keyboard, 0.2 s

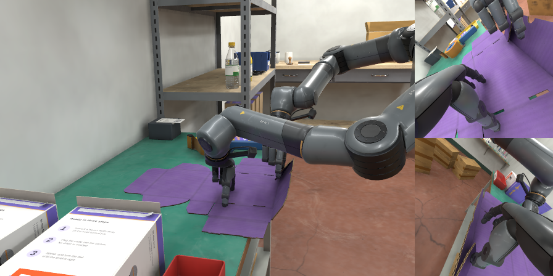R 195 381 1023, -3 100 -6, -42 -6 -91, 46, tips 16 4 122, 27 89 124, 6 44 75, -13 40 67. L 41 422 953, -1 100 0, -13 0 -99, 58, tips 17 4 124, 28 -98 125, 6 -44 67, -13 -42 59. Base. Camera 1199, -1 27 96, 100 3 0

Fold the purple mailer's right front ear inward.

R> d2 f1 s2 q1 x1 L> x15
